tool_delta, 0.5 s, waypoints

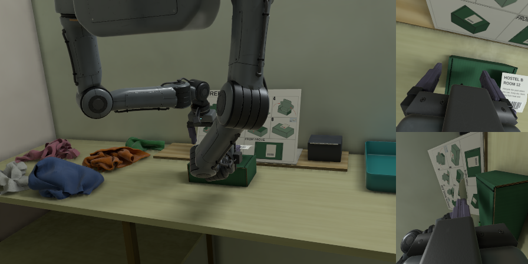R 99 395 1207, 38 4 93, -2 100 -3, 0. L 3 397 1336, 10 97 24, 92 0 -38, 94. Base. Camera 525, -2 26 97, 100 8 0

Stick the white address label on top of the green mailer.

R452524496494499500501 L500500500 B500500500
